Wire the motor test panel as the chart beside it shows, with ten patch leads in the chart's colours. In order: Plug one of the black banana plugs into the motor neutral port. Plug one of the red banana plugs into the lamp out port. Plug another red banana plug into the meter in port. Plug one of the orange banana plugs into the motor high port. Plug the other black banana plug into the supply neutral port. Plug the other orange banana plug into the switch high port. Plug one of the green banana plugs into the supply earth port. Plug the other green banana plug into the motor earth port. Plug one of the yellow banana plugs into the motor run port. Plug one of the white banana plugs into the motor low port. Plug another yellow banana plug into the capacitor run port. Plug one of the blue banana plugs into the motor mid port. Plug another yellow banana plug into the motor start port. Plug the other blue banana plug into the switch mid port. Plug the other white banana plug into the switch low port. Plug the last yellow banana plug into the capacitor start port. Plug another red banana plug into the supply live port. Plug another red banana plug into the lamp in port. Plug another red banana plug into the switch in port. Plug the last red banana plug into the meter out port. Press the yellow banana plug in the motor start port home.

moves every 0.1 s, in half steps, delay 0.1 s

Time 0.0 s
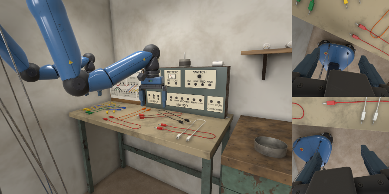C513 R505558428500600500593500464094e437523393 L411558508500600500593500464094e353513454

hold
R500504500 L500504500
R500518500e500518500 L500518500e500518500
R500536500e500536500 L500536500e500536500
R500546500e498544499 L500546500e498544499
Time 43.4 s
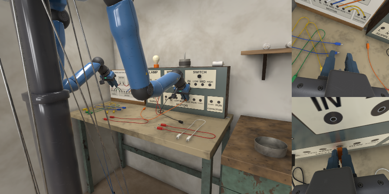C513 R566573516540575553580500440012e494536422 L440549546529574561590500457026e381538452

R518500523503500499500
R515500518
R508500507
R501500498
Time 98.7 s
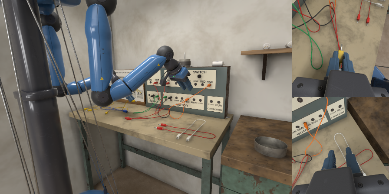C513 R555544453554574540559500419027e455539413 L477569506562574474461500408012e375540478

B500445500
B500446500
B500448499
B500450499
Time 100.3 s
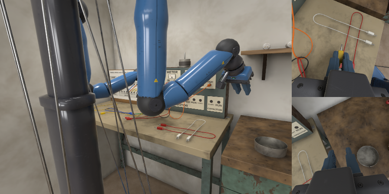C513 R601544418554574540559500419027e502539378 L524569471562574474460500408012e422540444

hold
hold
hold
hold
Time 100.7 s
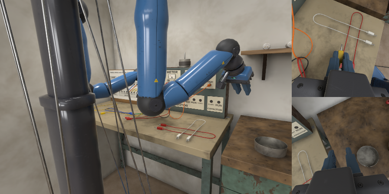C513 R602544418554574540559501419027e502539378 L524569471561574474460500408012e422540444

L501482503500492500500
L505462504499484502500
L511434506501470503500
L516408509501458503500
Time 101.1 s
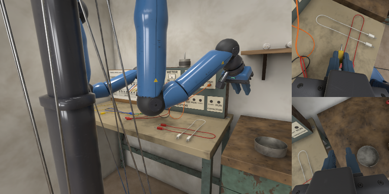C513 R602544418554574540559500419027e502539378 L524565472563575477466500406012e422540444

L521396513499452502500
L530394518499450502500
L543400529501450498500
L554416536500450494500
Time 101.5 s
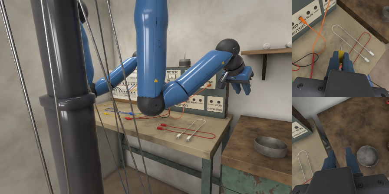C513 R602544418554574540559501419027e502539378 L529543475565576501501500400012e429540447

L552456533500448494500
L544500527501448496500
L532540519501450496500
L520568515501450498500
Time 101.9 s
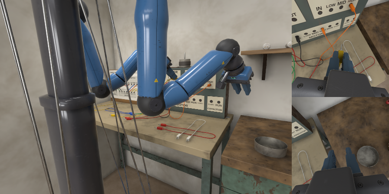C513 R602544418554574540559501419027e502540378 L540533482562574527540500408012e442538449

L515588513500448500500
L517596518499450502500
L530586537499462502500
L543566556497474501500
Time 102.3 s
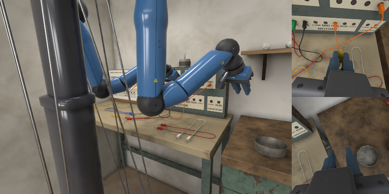C513 R602544418554574540559501419027e502539378 L545551486547574549572500431012e444537447

L552542569498486499500
L555526572
L558526554
L560532530500500500500
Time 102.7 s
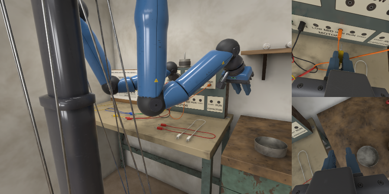C513 R602544418554574540559501419027e502539378 L556562500540574554580500440012e456533451

L554538509
L543540497
L528532498
L513518504
